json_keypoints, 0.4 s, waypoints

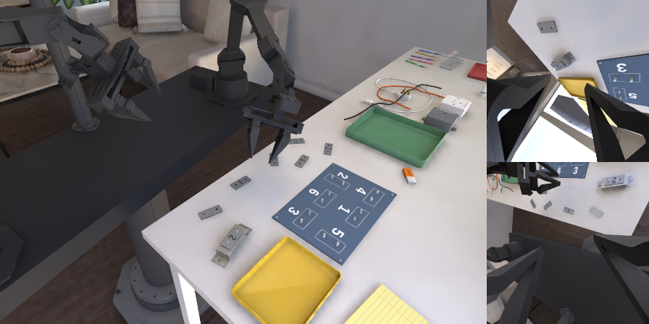R 264 -88 304, 23 50 -84, 36 -84 -40, 66. L 440 71 145, 13 -66 -74, 79 52 -33, 45. Camera 731 -447 613, -43 64 -63, 83 56 1
{"right": {"points": [237.0, -148.1, 403.9, 248.5, -52.0, 320.9, 279.8, -124.3, 286.3]}, "left": {"points": [424.5, 150.3, 233.1, 465.5, 87.6, 133.9, 414.4, 53.7, 155.5]}}

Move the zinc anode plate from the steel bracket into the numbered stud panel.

{"right": {"points": [236.9, -148.2, 403.9, 248.4, -52.1, 320.9, 279.6, -124.4, 286.2]}, "left": {"points": [448.7, 96.3, 187.1, 487.8, 13.1, 104.1, 426.2, 6.0, 105.3]}}
